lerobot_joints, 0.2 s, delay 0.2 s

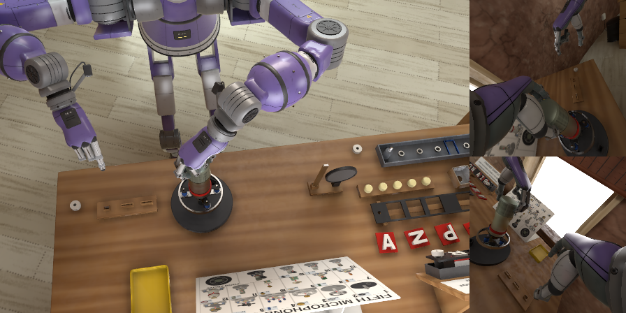R joints 149 85 -108 132 74 -54 35, 467 -251 243, 21 7 -98, 92 32 22, 51, tips 15 2 124, 15 91 126, 6 44 74, -10 41 66. L joints 129 30 -89 90 103 -60 -7, 541 -14 251, 1 0 -100, -39 92 0, 51, tips 15 -12 124, 24 -78 125, 6 -77 125, -10 -43 56. Torso joints 407. Base. Camera 988 -22 1147, -45 10 -89, 17 99 3
{"right_j1.pos": 148.6, "right_j2.pos": 85.4, "right_j3.pos": -108.1, "right_j4.pos": 132.3, "right_j5.pos": 73.7, "right_j6.pos": -54.4, "right_j7.pos": 34.9, "right_grip.pos": 53, "right_thumb_x.pos": 14.7, "right_thumb_y.pos": 1.9, "right_thumb_z.pos": 124.4, "right_index_x.pos": 15.0, "right_index_y.pos": 91.3, "right_index_z.pos": 125.5, "right_middle_x.pos": 6.2, "right_middle_y.pos": 43.8, "right_middle_z.pos": 73.7, "right_ring_x.pos": -9.9, "right_ring_y.pos": 40.5, "right_ring_z.pos": 65.7, "left_j1.pos": 129.5, "left_j2.pos": 30.1, "left_j3.pos": -88.7, "left_j4.pos": 90.5, "left_j5.pos": 103.4, "left_j6.pos": -59.8, "left_j7.pos": -6.6, "left_grip.pos": 53, "left_thumb_x.pos": 15.3, "left_thumb_y.pos": -11.8, "left_thumb_z.pos": 124.3, "left_index_x.pos": 23.7, "left_index_y.pos": -77.6, "left_index_z.pos": 125.3, "left_middle_x.pos": 6.1, "left_middle_y.pos": -77.4, "left_middle_z.pos": 125.2, "left_ring_x.pos": -10.3, "left_ring_y.pos": -42.9, "left_ring_z.pos": 56.2, "t1.pos": 406.7, "forward.pos": 0.0, "left.pos": 0.0, "turn_left.pos": 0.0}

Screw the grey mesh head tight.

{"right_j1.pos": 148.6, "right_j2.pos": 85.4, "right_j3.pos": -108.1, "right_j4.pos": 132.2, "right_j5.pos": 73.8, "right_j6.pos": -54.3, "right_j7.pos": 34.9, "right_grip.pos": 53, "right_thumb_x.pos": 14.6, "right_thumb_y.pos": 1.9, "right_thumb_z.pos": 124.4, "right_index_x.pos": 15.1, "right_index_y.pos": 91.7, "right_index_z.pos": 125.5, "right_middle_x.pos": 6.3, "right_middle_y.pos": 43.8, "right_middle_z.pos": 73.8, "right_ring_x.pos": -9.9, "right_ring_y.pos": 41.0, "right_ring_z.pos": 65.5, "left_j1.pos": 129.5, "left_j2.pos": 30.0, "left_j3.pos": -88.9, "left_j4.pos": 90.3, "left_j5.pos": 103.3, "left_j6.pos": -60.0, "left_j7.pos": -6.1, "left_grip.pos": 55, "left_thumb_x.pos": 15.3, "left_thumb_y.pos": -10.3, "left_thumb_z.pos": 124.3, "left_index_x.pos": 24.0, "left_index_y.pos": -79.4, "left_index_z.pos": 125.5, "left_middle_x.pos": 6.1, "left_middle_y.pos": -79.1, "left_middle_z.pos": 125.4, "left_ring_x.pos": -10.3, "left_ring_y.pos": -42.0, "left_ring_z.pos": 56.7, "t1.pos": 406.6, "forward.pos": 0.3, "left.pos": 0.0, "turn_left.pos": 0.0}
